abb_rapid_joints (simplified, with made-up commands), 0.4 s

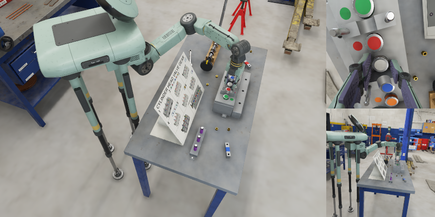R joints -16 110 85 93 -110 -94 71, 661 -289 121, 0 0 -100, -50 87 0, 37. Torso joints 602. Base. Camera -32 -994 1107, 22 56 -80, 92 -39 -3
MoveAbsJ [-15.6,110.2,84.5,92.8,-110.4,-94.1,71.1], v10, fine, tool0;
g_MoveTo 37.1;
Set_torso [602.3];
Set_base [0.0,0.0,0.0];

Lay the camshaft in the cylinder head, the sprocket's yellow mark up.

MoveAbsJ [-14.9,113.7,81.4,88.7,-113.6,-98.3,72.7], v150, fine, tool0;
Set_base [-0.1,-0.1,0.0];
